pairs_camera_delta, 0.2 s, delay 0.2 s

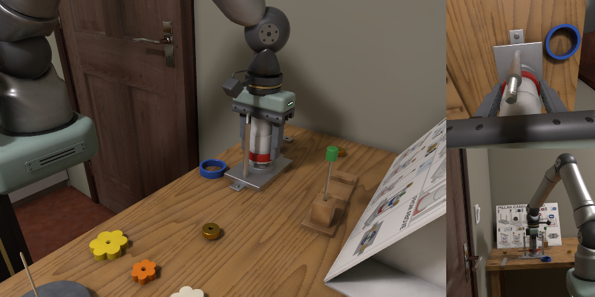R 74 -1 645, 0 89 46, -78 -28 55, 58. Camera 349, 0 -89 -46

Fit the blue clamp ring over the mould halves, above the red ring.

position x=+0 y=-3 z=-1 grip=+12
